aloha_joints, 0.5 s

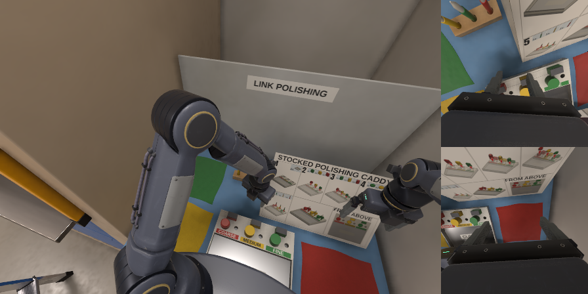R joints -18 10 -31 110 -17 58 -4, 384 -316 252, 1 0 -100, 0 -100 0, 110. L joints -35 44 -7 108 -24 34 24, 412 1 133, 9 -5 -99, -43 -90 1, 52. Torso joints 592. Base. Camera 48 25 786, 65 22 -73, 32 -95 0
[-0.611, 0.774, -0.118, 1.891, -0.410, 0.588, 0.422, 0.47, -0.312, 0.177, -0.540, 1.920, -0.292, 1.005, -0.068, 1.00, 0.592, 0.000, 0.000, 0.000]

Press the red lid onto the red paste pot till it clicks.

[-0.422, 0.784, -0.128, 1.667, -0.342, 0.779, 0.306, 0.47, -0.312, 0.177, -0.540, 1.921, -0.293, 1.005, -0.068, 1.00, 0.592, 0.000, 0.000, 0.000]
